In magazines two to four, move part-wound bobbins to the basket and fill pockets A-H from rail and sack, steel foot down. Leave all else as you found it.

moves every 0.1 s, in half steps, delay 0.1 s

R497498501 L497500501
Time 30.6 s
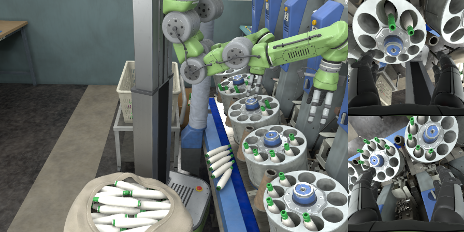C530 R624614464500600500535500594126t518426647i518574647m482574647r482426647e557575493 L602644572500600500466500406126t518574647i518426647m482426647r482574647e539608609

B495500503
B482500510
B467500518
B458501522
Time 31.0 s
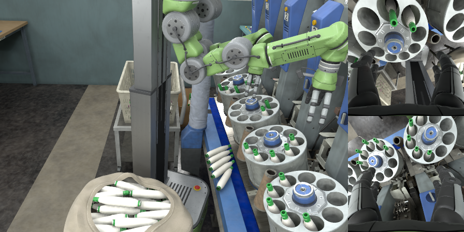C530 R622615469499600501532500595126t518426647i518574647m482574647r482426647e551574498 L596645576499600500468500405126t518574647i518426647m482426647r482574647e531608613

B460501522
B471500516
B488500508
B496501508
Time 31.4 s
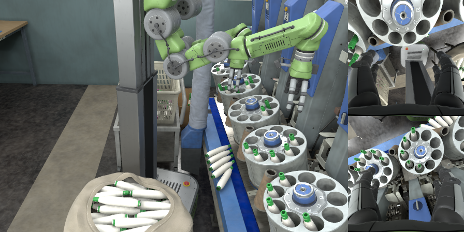C530 R609612482501600499527500596126t518426647i518574647m482574647r482426647e543574505 L579643587501600499473500404126t518574647i518426647m482426647r482574647e517608618

B493503518
B485506531
B477508543
B470510554
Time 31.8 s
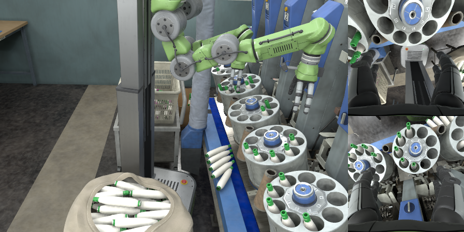C530 R618616494499600501519500598126t518426647i518574647m482574647r482426647e544574514 L578645597499600500482500402126t518574647i518426647m482426647r482574647e508608625

L480492511 B464511563
B461511569
B461511572
B461511574
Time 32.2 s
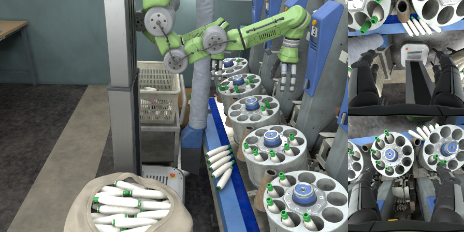C530 R613613533500600500498500600126t518426647i518574647m482574647r482426647e541574535 L553644625500600499502499400126t518574647i518426647m482426647r482574647e483608636

B460511575
B461511572
B464511568
B468510560
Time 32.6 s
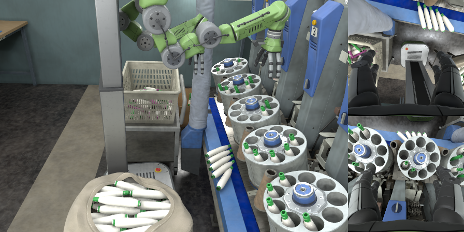C530 R605614571500600500476500597126t518426647i518574647m482574647r482426647e533574557 L526644647500600500524500403126t518574647i518426647m482426647r482574647e454608643

B472509552
B478507541
B485505529
B491503517
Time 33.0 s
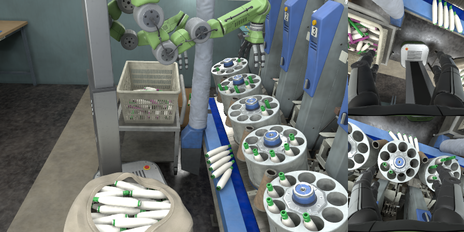C530 R595613592500600500464500593126t518426647i518574647m482574647r482426647e526574569 L507644658500600500537499407126t518574647i518426647m482426647r482574647e437608644

hold
hold
hold
hold
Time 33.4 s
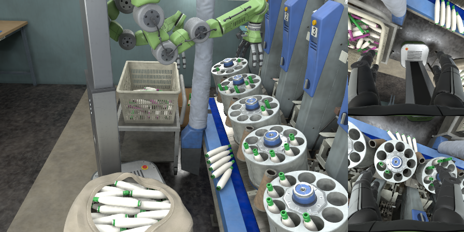C530 R595614593500600500463500593126t518426647i518574647m482574647r482426647e526575570 L507645658500600500538500407126t518574647i518426647m482426647r482574647e435608644

hold
hold
hold
hold
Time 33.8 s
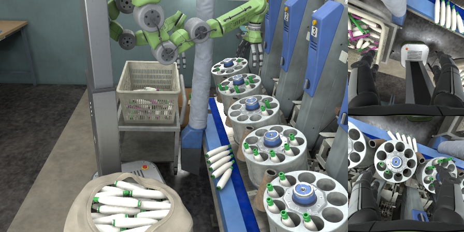C530 R595614593500600500463500593126t518426647i518574647m482574647r482426647e525575570 L506644658500600500538500407126t518574647i518426647m482426647r482574647e435608644

hold
hold
R498504499 L498504499
R496514498e502516501 L496514498e502516501
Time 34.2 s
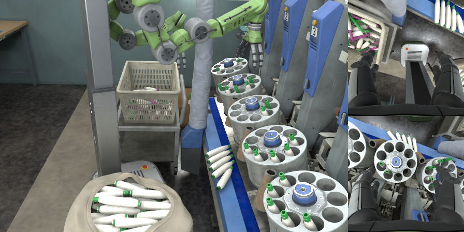C530 R595614593500600500463500593126t518426647i518574647m482574647r482426647e525575570 L506645658500600500538500407126t518574647i518426647m482426647r482574647e435608644

R496526498e502528501 L496526498e502528501
R498536499e502538501 L498536499e502536501
R498544499e502544501 L500546500e502544501
R498548499e502548501 L498550499e502548501
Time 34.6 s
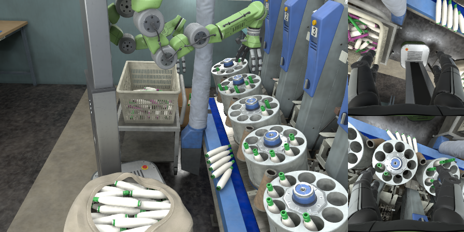C530 R595623593500600500463500593126t518426647i518574647m482574647r482426647e525583570 L506653658500600500538500407126t518574647i518426647m482426647r482574647e435616644

R497546501e502546501 L497546501e500548500
R496544500e502546501 L497544501e502546501
R496540498e502544501 L498542499e502544501
R498540499e502542501 L498540499e502542501
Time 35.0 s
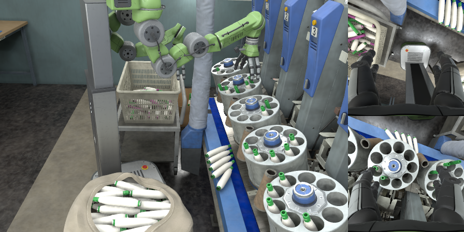C530 R595633593500600500463500593126t518426647i518574647m482574647r482426647e525593570 L506663658500600500538500407126t518574647i518426647m482426647r482574647e435627644

R498540499e502540501 L498540499e502540501
R498540499e502540501 L498540499e502540501
R498538499e502540501 L498540499e502540501
R498536499e502540501 L498536499e502540501
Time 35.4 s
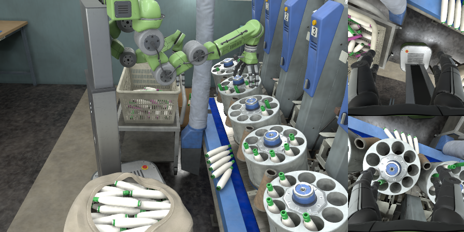C530 R595642593500600500463500593126t518426647i518574647m482574647r482426647e525602570 L506673658500600500538500407126t518574647i518426647m482426647r482574647e435636644

R498538499e502540501 L498538499e502540501
R498538499e502538501 L498538499e502538501
R498536499e502538501 L498536499e502538501
R498536499e502538501 L498536499e502538501
